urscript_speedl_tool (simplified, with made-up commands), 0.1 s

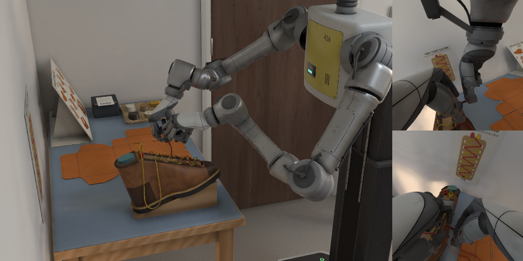R -104 724 1511, 26 93 -26, -95 19 -26, 0, tips 19 45 123, 19 58 124, 7 48 70, -11 45 62. L -89 709 1486, -48 85 23, 87 42 25, 4, tips 17 -36 122, 18 -66 123, 7 -47 80, -11 -44 71. Base. Camera 935, -1 41 91, 100 2 0

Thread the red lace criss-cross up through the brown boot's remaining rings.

right: speedl(in_tool([0.000, 0.000, 0.000, 0.00, 0.00, 0.00]), a=5)
right: rq_move(255)
right: set_thumb([0.000, 0.000, 0.000])
right: set_index([0.000, 0.000, 0.000])
right: set_middle([0.000, 0.000, 0.000])
right: set_ring([0.000, 0.000, 0.000])
left: speedl(in_tool([-0.009, -0.001, 0.044, 0.00, 0.00, 0.00]), a=5)
left: rq_move(243)
left: set_thumb([0.000, 0.000, 0.000])
left: set_index([0.000, 0.000, 0.000])
left: set_middle([0.000, 0.000, 0.000])
left: set_ring([0.000, 0.000, 0.000])
set_base([0.000, 0.000, 0.00])
